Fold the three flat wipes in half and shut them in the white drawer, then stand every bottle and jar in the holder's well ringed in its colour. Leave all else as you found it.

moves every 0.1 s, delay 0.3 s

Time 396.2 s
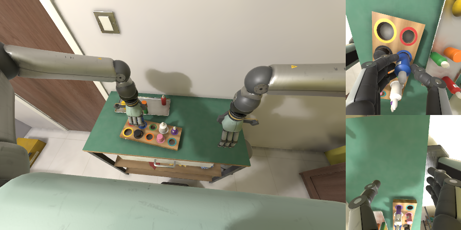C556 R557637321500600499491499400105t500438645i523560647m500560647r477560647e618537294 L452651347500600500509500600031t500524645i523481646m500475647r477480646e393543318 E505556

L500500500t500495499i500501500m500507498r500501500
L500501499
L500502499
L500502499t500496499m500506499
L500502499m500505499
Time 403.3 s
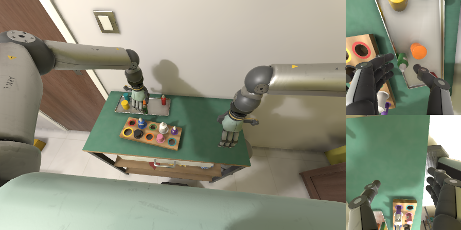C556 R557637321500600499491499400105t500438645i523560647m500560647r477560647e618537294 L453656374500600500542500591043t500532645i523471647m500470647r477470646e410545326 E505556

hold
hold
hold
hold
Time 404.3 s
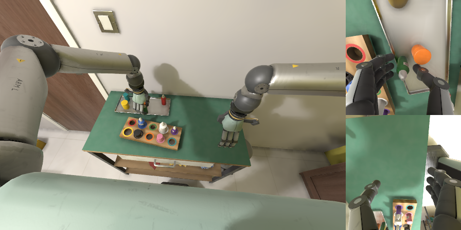C556 R557637321500600499491499400105t500438645i523560647m500560647r477560647e618537294 L454660374500600500542500591040t500530645i523473647m500472647r477472646e410547326 E505556

Lt500497499i500502500m500501500r500500499
Lt500495498i500502499m500503499r500502499
Lt500492497i500503499m500505498r500502499
hold
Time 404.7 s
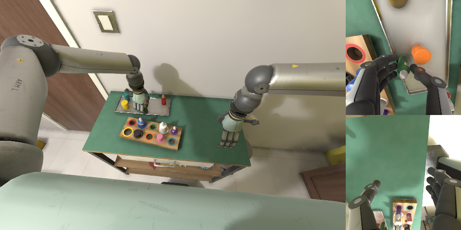C556 R557637321500600499491499400105t500438645i523560647m500560647r477560647e618537294 L453660374500600500542500591026t500523645i523480647m500479647r477480646e410547326 E505556

Li500503499m500507498r500503500
hold
Lm500508498
Li500501500
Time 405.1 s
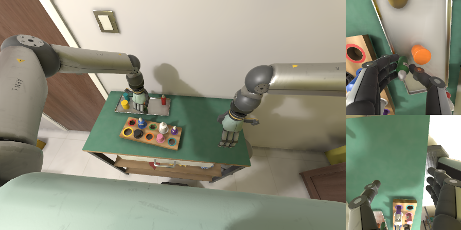C556 R557637321500600499491499400105t500438645i523560647m500560647r477560647e618537294 L453660374500600500542500591023t500520644i523483646m500479647r477482645e410547326 E505556

Lm500509498r500501500
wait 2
L500494498
L500488498
L500483499
L500482499
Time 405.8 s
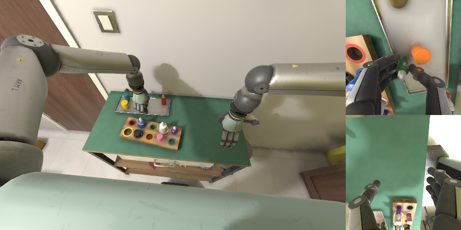C556 R557637321500600499491499400105t500438645i523560647m500560647r477560647e618537294 L454659374500600500542500591023t500520644i523485645m500479647r477485645e410547326 E505556

L500482499
L500484498
L506488496
L512490492
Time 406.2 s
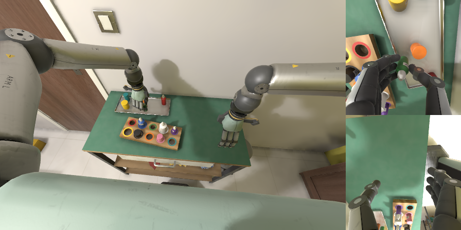C556 R557637321500600499491499400105t500438645i523560647m500560647r477560647e618537294 L453652374500600500542500591023t500520644i523485645m500479647r477485645e408543325 E505556

L519492486
L524493482
L524494480
L520496478
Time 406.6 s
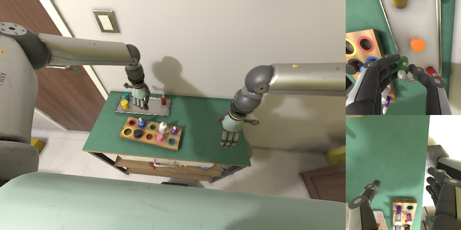C556 R557637321500600499491499400105t500438645i523560647m500560647r477560647e618537294 L458648371500600500542500591023t500520644i523485645m500479647r477485645e409540325 E505556

L514497475
L509498471
L505499469
L503499470499500499500t500495499i500501500m500510497e495498498
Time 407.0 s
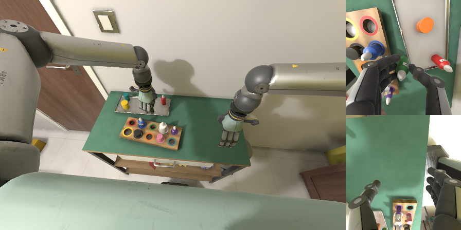C556 R556637321500600499491499400105t500438645i523560647m500560647r477560647e617537294 L467646361500600501542500591023t500520644i523485645m500479647r477485645e410540326 E505556

L500500473
L497502476
L496504481
L497504486
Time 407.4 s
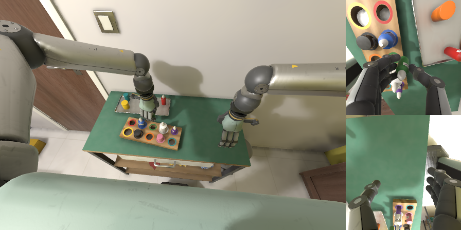C556 R556637321500600499491499400105t500438645i523560647m500560647r477560647e618538294 L469647351500600500542500591023t500520644i523485645m500479647r477485645e408540325 E505556

L498506493
L499508497
L500507499t500495499m500509497
L500506499
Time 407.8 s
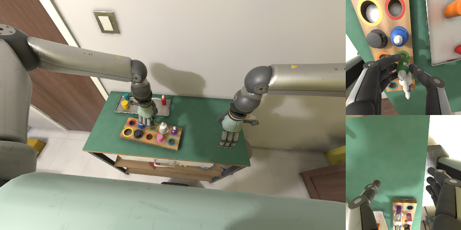C556 R557637321500600499491499400105t500438645i523560647m500560647r477560647e618537294 L468649344501600500542500591023t500520644i523486645m500479647r477485645e405541324 E505556

hold
L499501499t500495499
Lm500508498
Lt500496499i500499500m500507498r500499500
